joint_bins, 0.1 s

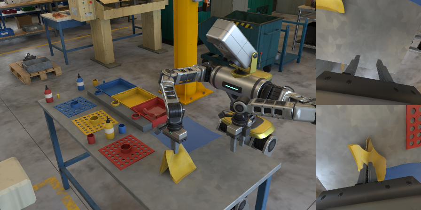R joints 101 3 -102 62 -75 85 -122, 514 12 110, 0 0 -100, 0 -100 0, 4. L joints 119 58 -110 133 -75 84 -19, 313 199 133, 0 0 -100, -100 1 0, 50. Torso joints 375. Base. Camera 1218 782 904, -55 -69 -47, -77 64 -4

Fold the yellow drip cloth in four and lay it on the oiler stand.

131 130 130 130 130 131 128 13 128 128 128 128 128 128 128 115 128 128 128 128
